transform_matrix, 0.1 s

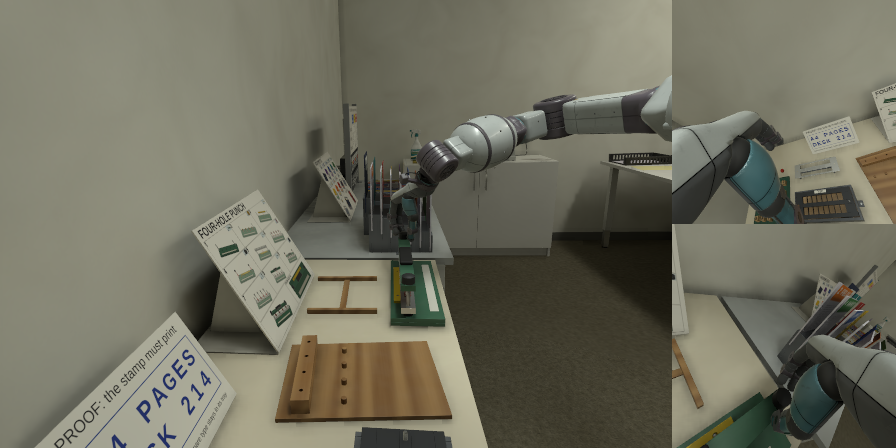R 584 -642 118, 2 -2 -100, 31 -95 3, 41, tips 20 27 153, 34 88 154, 9 88 155. L 725 149 589, 0 0 -100, -99 -12 0, 119, tips 22 14 152, 30 -130 154, 6 -130 154. Camera 868 541 479, -7 -96 -26, -100 8 -4
right matrix: 0.951 0.308 0.020 0.584 0.308 -0.951 -0.021 -0.642 0.013 0.026 -1.000 0.118; gripper: 0.041; thumb: 0.020 0.027 0.153; index: 0.034 0.088 0.154; middle: 0.009 0.088 0.155
left matrix: 0.117 -0.993 0.000 0.725 -0.993 -0.117 0.002 0.149 -0.002 0.000 -1.000 0.589; gripper: 0.119; thumb: 0.022 0.014 0.152; index: 0.030 -0.130 0.154; middle: 0.006 -0.130 0.154

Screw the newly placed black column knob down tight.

right matrix: 0.951 0.308 0.017 0.584 0.308 -0.951 -0.017 -0.642 0.011 0.022 -1.000 0.118; gripper: 0.040; thumb: 0.021 0.028 0.153
